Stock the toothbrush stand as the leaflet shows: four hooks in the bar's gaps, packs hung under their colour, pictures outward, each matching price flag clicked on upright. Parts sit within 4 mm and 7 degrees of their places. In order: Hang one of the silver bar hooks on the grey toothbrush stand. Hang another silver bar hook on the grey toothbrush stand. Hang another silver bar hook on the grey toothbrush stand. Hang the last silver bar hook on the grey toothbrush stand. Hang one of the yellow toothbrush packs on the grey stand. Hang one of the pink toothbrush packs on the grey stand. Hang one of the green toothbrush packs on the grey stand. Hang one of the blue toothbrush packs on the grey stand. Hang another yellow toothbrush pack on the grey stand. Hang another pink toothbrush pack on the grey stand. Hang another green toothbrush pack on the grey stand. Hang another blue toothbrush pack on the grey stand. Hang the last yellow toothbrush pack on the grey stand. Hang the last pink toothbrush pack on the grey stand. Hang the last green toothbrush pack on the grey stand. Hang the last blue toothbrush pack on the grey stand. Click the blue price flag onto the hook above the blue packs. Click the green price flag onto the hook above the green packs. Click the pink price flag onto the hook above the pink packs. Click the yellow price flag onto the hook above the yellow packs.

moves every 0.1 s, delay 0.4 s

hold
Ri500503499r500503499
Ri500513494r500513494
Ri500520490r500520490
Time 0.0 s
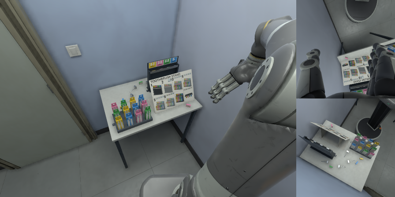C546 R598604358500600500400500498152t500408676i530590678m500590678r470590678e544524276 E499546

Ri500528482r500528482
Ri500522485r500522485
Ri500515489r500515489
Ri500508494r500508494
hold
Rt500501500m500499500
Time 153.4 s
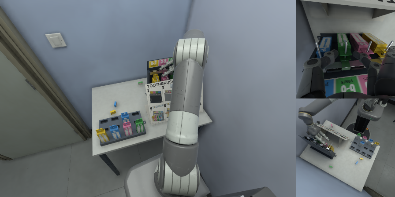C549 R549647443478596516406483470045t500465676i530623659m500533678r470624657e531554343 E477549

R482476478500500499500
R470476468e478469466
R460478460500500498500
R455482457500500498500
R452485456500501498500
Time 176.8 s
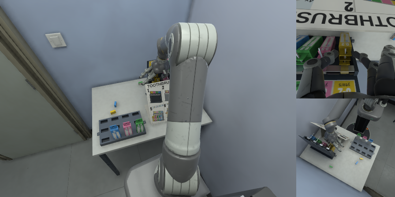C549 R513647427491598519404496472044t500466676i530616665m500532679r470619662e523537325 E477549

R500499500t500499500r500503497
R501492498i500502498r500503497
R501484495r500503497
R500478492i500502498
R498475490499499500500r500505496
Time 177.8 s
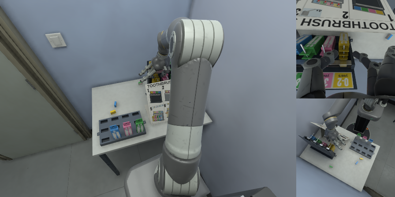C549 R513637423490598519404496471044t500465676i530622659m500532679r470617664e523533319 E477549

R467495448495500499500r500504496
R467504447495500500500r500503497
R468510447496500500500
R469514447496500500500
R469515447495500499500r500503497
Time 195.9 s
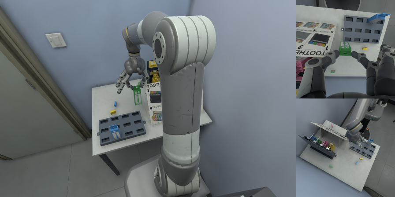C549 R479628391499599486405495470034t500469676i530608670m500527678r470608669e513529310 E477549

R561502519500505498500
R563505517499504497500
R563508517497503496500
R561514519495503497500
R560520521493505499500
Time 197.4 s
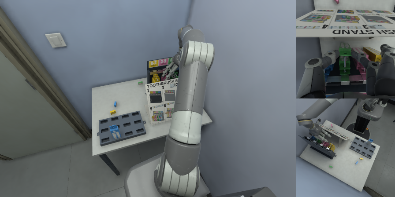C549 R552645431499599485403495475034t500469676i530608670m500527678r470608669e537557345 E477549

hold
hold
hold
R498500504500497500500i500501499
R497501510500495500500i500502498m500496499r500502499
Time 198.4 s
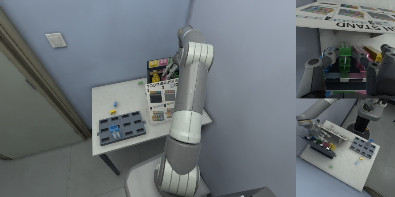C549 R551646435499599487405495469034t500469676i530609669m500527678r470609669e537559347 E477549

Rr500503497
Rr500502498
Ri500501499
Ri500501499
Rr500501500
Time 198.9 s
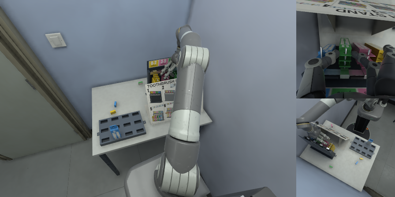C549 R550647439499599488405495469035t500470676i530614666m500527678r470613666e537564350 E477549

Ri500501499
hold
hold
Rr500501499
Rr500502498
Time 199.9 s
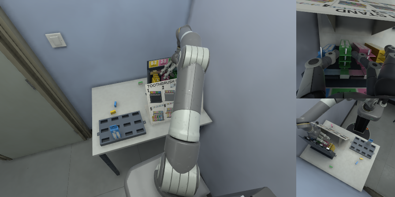C549 R550647439499599488405495469035t500469676i530616664m500527678r470617663e537564350 E477549

Rt500497500i500502498m500503500r500502498
Ri500506496r500505496
Ri500507495r500508493
Ri500506495r500509492
Rr500505496
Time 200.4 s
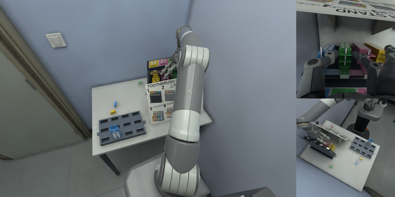C549 R550647439499599488405495469042t500466676i530616664m500531678r470615665e537564350 E477549

Ri500503497r500505496
Rr500505496
Ri500505496
Ri500505496
hold
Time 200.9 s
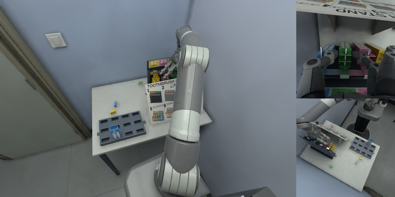C549 R550647439499599488405495469044t500465676i530620661m500532678r470621661e537564350 E477549

R501494498i500501499m500501500
R501486496i500501499
R500480494
R498477491
R490475485
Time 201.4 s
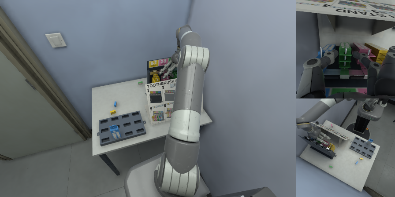C549 R550647438499599488405495469044t500465676i530624658m500532678r470625657e537564350 E477549

R478475476501500501500
R466476467502499501500
R459478461503499500500
R455481459502500500500
R453484458502500501500
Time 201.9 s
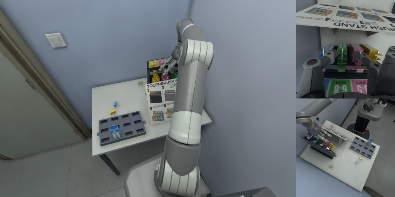C549 R547635433499599489405495469045t500465676i530623658m500533678r470625657e535556344 E477549

R454490457502500501500
R455496456501501501500
R454502456501501502500
R454506456501500502500
R455508455501500501500
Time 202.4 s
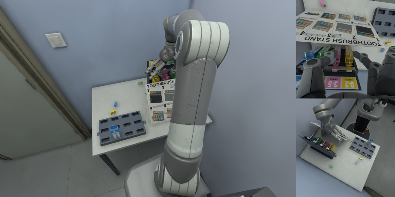C549 R524625411498600495405497468045t500465676i530623658m500533678r470625657e527535321 E477549

R455509456502501501500
R455510457502501502500
R455510456
R455510456501500501500
R454510457502501501500
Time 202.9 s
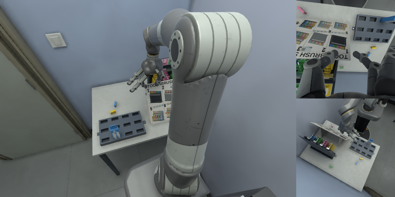C549 R498627386497600499405497469045t500465676i530623658m500533678r470625657e520524299 E477549

R454511456502501502500
R455511456502500502500
R456512457502500501500
R457514458502500501500
R463515464502500502500
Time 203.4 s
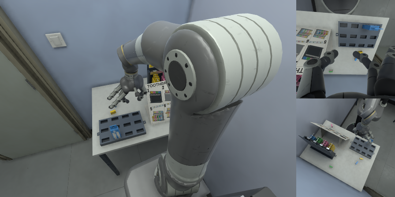C549 R473633362495600503404496471045t500465676i530623658m500533678r470625657e516521282 E477549

R472516473502500502500
R483515483
R491511492500500501500
R497506497
hold
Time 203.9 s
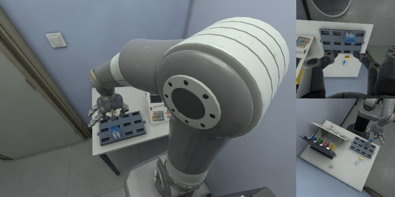C549 R451641340494599508404496471045t500465676i530623658m500533678r470625657e515521275 E477549

hold
R500500501
hold
hold
hold
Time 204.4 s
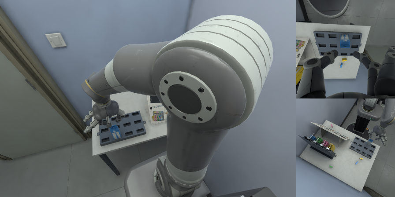C549 R447645336493599509404496472045t500465676i530623658m500533678r470625657e513521277 E477549

R500509500
R500518500
R500521500500501500500
R500519500
R501516499
R501513500
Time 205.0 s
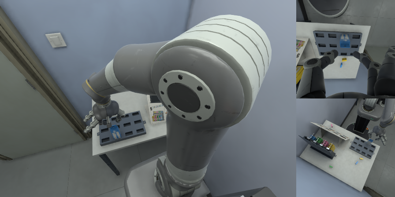C549 R447647337493599509404496472045t500465676i530623658m500533678r470625657e513521279 E477549

R500508500
R500503500
hold
R500500500
hold
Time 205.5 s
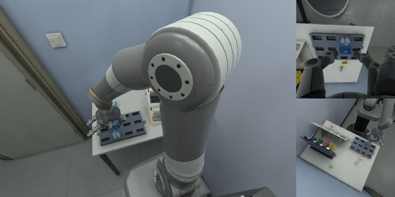C549 R447657337493599509404496472045t500465676i530623658m500533678r470625657e510522286 E477549

hold
Rt500506500m500495500
hold
Rm500495500
Rt500502499m500498499
Rt500504499i500499501m500494499r500496503
Ri500496503r500493506
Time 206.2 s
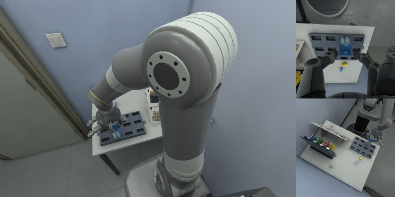C549 R447658337493599509404496472041t500467676i530623658m500531678r470625657e510522287 E477549

Ri500495505m500494499r500493506
Rt500504499i500495504r500492506
Ri500494504r500493506
Ri500496503r500494504
Rr500495503
R500495500r500501499
R500486500
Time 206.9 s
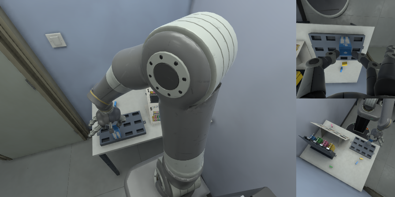C549 R447658337493599509404496472034t500470676i530619662m500528678r470617663e510522287 E477549

R500477500
R500472500
R502471505
R507474513
R513478527
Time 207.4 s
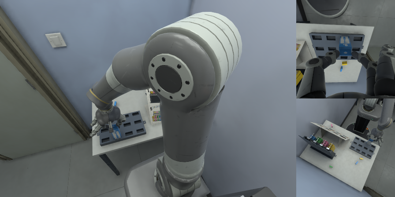C549 R447655337493599509404496472034t500470676i530611668m500528678r470610669e511522284 E477549

R519482541500499499500
R524485552
R527487557500499500500
R528488558
R528489558
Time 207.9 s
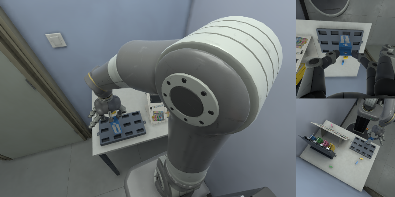C549 R450640343493599509404495472034t500470676i530612668m500528678r470612668e514521276 E477549

R528490558
R529490558501499499500e506508536
R532491556501500500500
R537492553
R543494545502502500500
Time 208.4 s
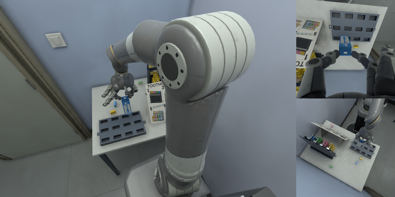C549 R464633373492599508405495470034t500470676i530612668m500528678r470612668e514523290 E477549

R551496535502505501500
R559498526501506501500
R562499520500506500500
R563501517499504498500
R563504517498501497500
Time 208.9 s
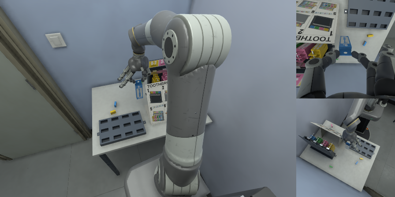C549 R484628403492599509404495471034t500470676i530612668m500528678r470612668e518528308 E477549

R562504518497500498500
R563504519497499500500
R563502519498500501500
R564500519499502500500
R559502519501505498500
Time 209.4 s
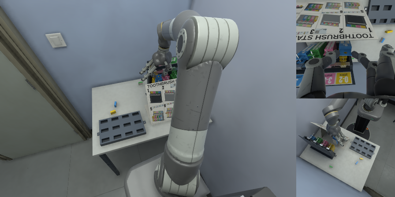C549 R518628415494599508402496479034t500470676i530612668m500528678r470612668e527531315 E477549

R552508518503508495500
R543517518505507495500
R533528518506503496500
R525532517504497499500
R515527515501489503500
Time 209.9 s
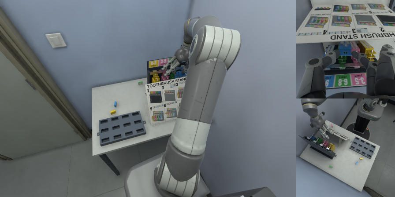C549 R552630425494600505402495481034t500470676i530612668m500528678r470612668e539540327 E477549

R508517511500488504500
R504509506500492502500
R500502503500496501500
hold
R500500500
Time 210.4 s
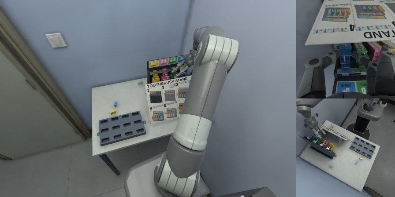C549 R570643435496599510402498480034t500470676i530612668m500528678r470612668e547550335 E477549

hold
hold
hold
R498501505500501501500
R495502510501502501500t500503499i500504497
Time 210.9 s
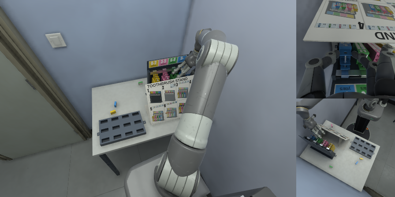C549 R571645437493599509404496472034t500470676i530612668m500528678r470612668e550554338 E477549

R494502513t500502500i500505496m500496499r500505496
R496501513
R498502510500500501500i500505496r500506495
R498504505i500506496
R499503502i500506495m500497499r500506495
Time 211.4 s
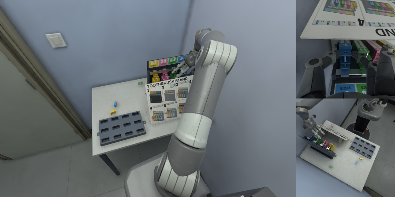C549 R569646439492599510404495474034t500470676i530612668m500528678r470612668e550555339 E477549

hold
Ri500501499r500506495
Ri500498501r500506495
Rt500502499i500498501m500498499r500505496
Rt500501500i500501500m500499500r500501499
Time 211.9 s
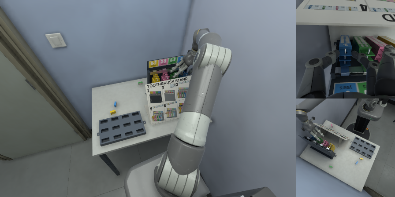C549 R568647443491599510404494474035t500470676i530616664m500528678r470613667e550559343 E477549

Rt500499500m500501500r500499501
Rt500497500m500502500
Rt500496500m500503500r500501499
Rt500496500m500504500
Rt500497500i500502498m500503500r500505496
Ri500504496r500510492
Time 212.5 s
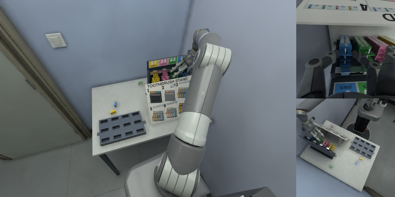C549 R568647443491599510404494474036t500469676i530618663m500529678r470612667e550559343 E477549

Ri500505495r500510492
Ri500505496r500506495
Rr500505496
Ri500502499r500505496
hold
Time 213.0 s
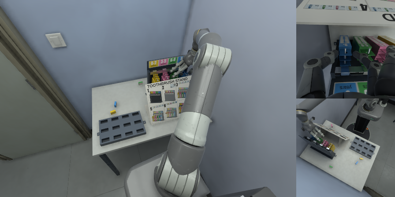C549 R568647443491599510404494474044t500465676i530620661m500533678r470615665e550559343 E477549

R500498500t500498500m500502500r500505495
R500491498i500501499r500504496
R501483495r500504496
R499477493500499500500
R492476491499497500500
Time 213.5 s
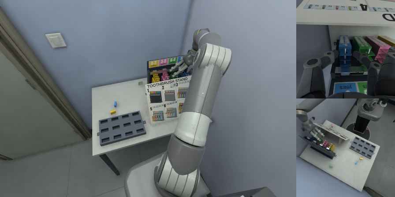C549 R568647443491599510404494474045t500465676i530624658m500533678r470621661e550559343 E477549

R477480489499492500500
R461485486499488500500
R448489484499484500500
R440493482498481501500
R436496482498480501500
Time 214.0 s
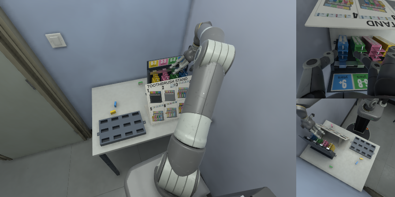C549 R566637440491599509405494470048t500463676i530623658m500535678r470621661e548554339 E477549

R436499482498480500500r500505496
R435502482499480500500
R435504483499480501500
R436508484498481501500r500501499
R437513485499483500500
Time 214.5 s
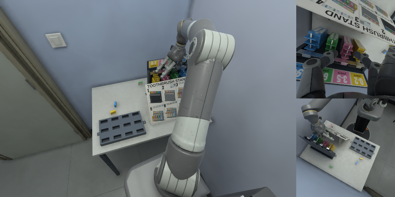C549 R535633430488599504420493441048t500463676i530623658m500535678r470621660e539544332 E477549

R438520486499484500500
R439526487499486500500
R442531489499487500500
R442533489499487500500
R443533489500488500500
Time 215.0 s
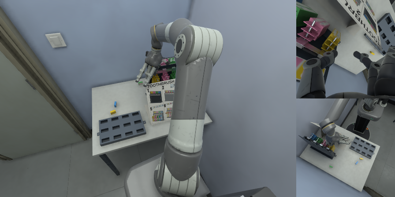C549 R499638421488599498446492416048t500463676i530623658m500535678r470625657e529541330 E477549

R443533489500488501500
R444533489500488501500
R444534489500488500500
R445535489499489500500
R448536490500489500500
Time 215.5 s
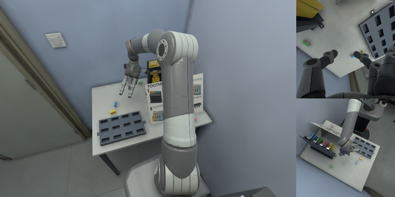C549 R467655415490599494469491405048t500463676i530623658m500535678r470625657e517547338 E477549

R460533492500491500500
R472527494500494500500
R484519497501497501500
R494511499501498501500
R499504500
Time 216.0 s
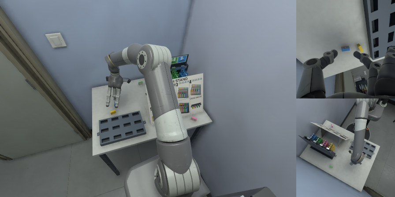C549 R437675409493599490490489401048t500463676i530623658m500535678r470625657e501561348 E477549

hold
R500500500
hold
hold
hold
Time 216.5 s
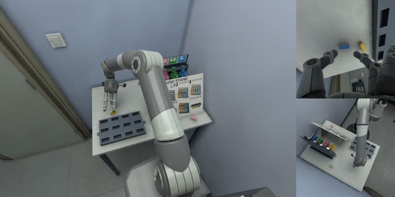C549 R431682407493599490495489401048t500463676i530623658m500535678r470625657e495568351 E477549

R501509501500502500500
R501518501500503500500
R501522500499502500500
R500520500
R500517500500501500500
R501514500
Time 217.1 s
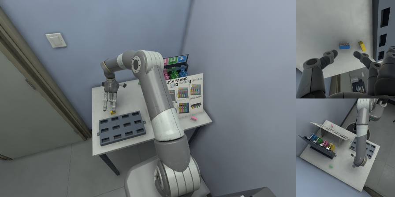C549 R431684408493599490494489401048t500463676i530623658m500535678r470625657e495569351 E477549

R501508500
R500503500
hold
hold
hold
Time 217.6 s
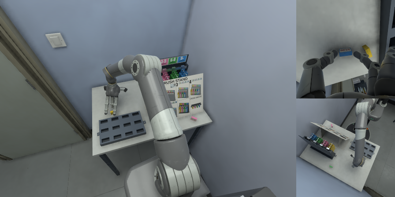C549 R431694408493599489492488401048t500463676i530623658m500535678r470625657e494574354 E477549

Rt500510500m500491500
Rt500503499m500497499
Rt500506498i500499501m500492498r500497503
Rt500501500i500501498m500499500r500499500
Rt500504499i500501499m500495499r500499501
Rt500507499i500497502m500491498r500496503
Ri500494505r500492506
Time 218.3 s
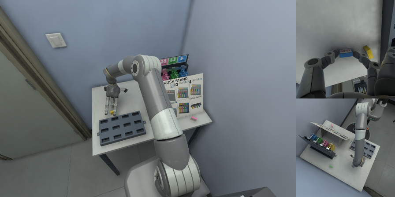C549 R431695408492599489492489401039t500468676i530623658m500530678r470625657e494575354 E477549

Ri500492506r500493506
Ri500493505r500492506
Rr500492506
Ri500499501r500492506
R500495500i500501499r500492505
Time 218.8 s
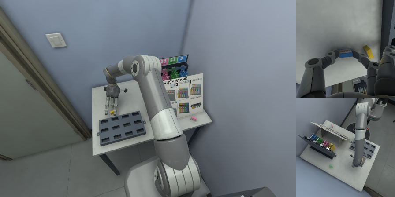C549 R431695408492599489492489401036t500469676i530617664m500529678r470620661e494575354 E477549

R500486500r500492505
R506475501500502500500
R517467504500506501500i500497502r500494503
R530462507500510501500i500495503
R542460510500514501500
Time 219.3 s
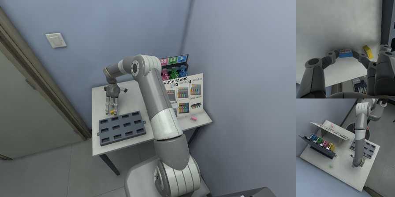C549 R431694408492599489492489401036t500469676i530607671m500529678r470609669e494574354 E477549

R548459512500517501500i500498501r500496502
R551460513499518501500i500498501r500496502
R552461512499519500500
R553462513500519500500
R552462513500518501500
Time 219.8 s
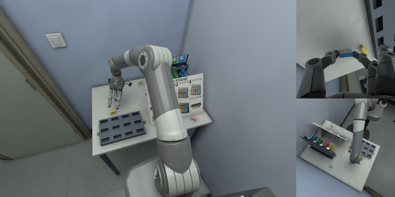C549 R443676411489599492477489403036t500470676i530604673m500529678r470600674e504561348 E477549

R553462513500518501500i500498501r500498500
R553464513500518500500
R553465514500518500500
R555469514500518500500
R559475513500518500500
